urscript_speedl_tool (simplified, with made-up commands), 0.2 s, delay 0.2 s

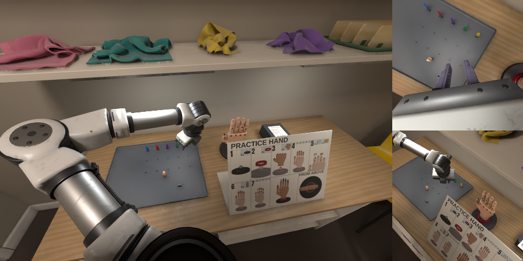R -48 475 428, -25 94 24, 64 -2 76, 30. Base. Camera 629, 0 67 74, 100 0 0

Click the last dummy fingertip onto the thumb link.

speedl(in_tool([0.048, -0.092, 0.071, 0.41, -0.15, -1.27]), a=5)
rq_move(186)
set_base([0.000, 0.000, 0.00])
